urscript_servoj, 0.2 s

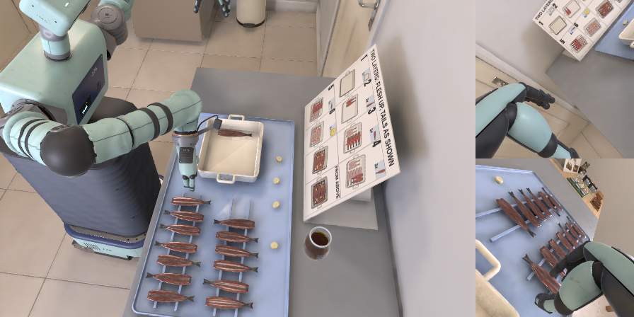R joints 131 58 -109 110 -125 120 -69, 509 -206 63, 1 4 -100, 13 -99 -3, 17, tips 13 18 104, 13 60 106, 6 36 62. L joints 91 112 -38 126 131 -97 75, 434 323 225, 0 0 -100, -100 0 0, 81, tips 13 10 103, 18 -89 104, 3 -90 105. Torso joints 139. Base. Camera 725 -654 827, -12 58 -81, 98 20 0
servoj([2.2818, 1.0157, -1.9074, 1.9158, -2.1732, 2.0949, -1.1999]) # right
rq_move(200) # right
set_thumb([0.013, 0.018, 0.104]) # right
set_index([0.013, 0.060, 0.106]) # right
set_middle([0.006, 0.036, 0.062]) # right
servoj([1.5816, 1.9602, -0.6696, 2.1922, 2.2840, -1.6948, 1.3047]) # left
rq_move(0) # left
set_thumb([0.013, 0.010, 0.103]) # left
set_index([0.018, -0.089, 0.104]) # left
set_middle([0.003, -0.090, 0.105]) # left
set_torso([0.139])
set_base([0.000, 0.000, 0.0000])

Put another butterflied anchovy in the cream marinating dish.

servoj([2.2816, 1.0790, -1.9617, 1.9832, -2.2188, 2.0831, -1.1948]) # right
set_thumb([0.013, 0.019, 0.104]) # right
set_middle([0.006, 0.036, 0.061]) # right
servoj([1.5809, 1.9596, -0.6703, 2.1917, 2.2827, -1.6949, 1.3042]) # left
set_base([0.000, 0.000, -0.0003])
